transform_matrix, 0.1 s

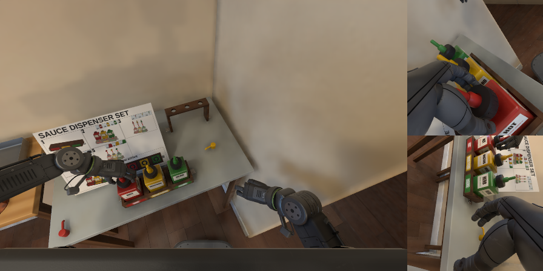R 313 -160 151, 40 -11 -91, 26 97 0, 62, tips 12 2 104, 20 77 105, 5 76 105, -8 34 55, -18 33 50. L 358 296 144, -1 2 -100, -21 98 2, 54, tips 13 -5 105, 20 -72 106, 5 -72 106, -8 -35 49, -18 -34 44. Base. Head 0 55. Camera 124 1 769, 57 0 -82, 0 -100 0
right matrix: -0.877 0.262 0.403 0.313 0.237 0.965 -0.110 -0.160 -0.418 -0.001 -0.908 0.151; gripper: 0.062; thumb: 0.012 0.002 0.104; index: 0.020 0.077 0.105; middle: 0.005 0.076 0.105; ring: -0.008 0.034 0.055; little: -0.018 0.033 0.050
left matrix: -0.977 -0.213 -0.011 0.358 -0.213 0.977 0.020 0.296 0.007 0.022 -1.000 0.144; gripper: 0.054; thumb: 0.013 -0.005 0.105; index: 0.020 -0.072 0.106; middle: 0.005 -0.072 0.106; ring: -0.008 -0.035 0.049; little: -0.018 -0.034 0.044
base: 0.000 0.000 0.000
head: 0.001 0.960

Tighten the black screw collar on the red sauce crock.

right matrix: -0.876 0.262 0.405 0.312 0.238 0.965 -0.109 -0.160 -0.419 0.000 -0.908 0.152
left matrix: -0.768 -0.640 -0.003 0.357 -0.640 0.768 0.012 0.296 -0.006 0.011 -1.000 0.145; thumb: 0.013 -0.006 0.105; index: 0.020 -0.073 0.105; middle: 0.005 -0.073 0.106; ring: -0.008 -0.034 0.052; little: -0.018 -0.033 0.048
